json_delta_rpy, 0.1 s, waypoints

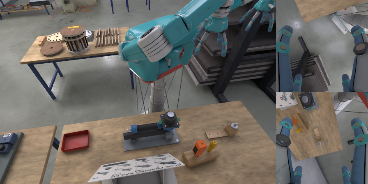R 350 -56 621, 0 0 -100, 0 100 0, 126, tips 0 -73 123, 72 0 123, 0 72 123, -72 0 123. L 348 336 600, 0 0 -100, 0 -100 0, 126, tips 0 73 123, 73 0 123, 0 -73 123, -73 0 123. Base. Camera 656 -611 962, -58 36 -73, 57 82 -5

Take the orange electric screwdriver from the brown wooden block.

{"right": {"position": {"x": 0.2, "y": -0.6, "z": 0.0}}, "left": {"position": {"x": 0.1, "y": -0.6, "z": 0.1}}, "base": {"forward": 2.3, "left": -2.1, "turn_left": 2.9}}
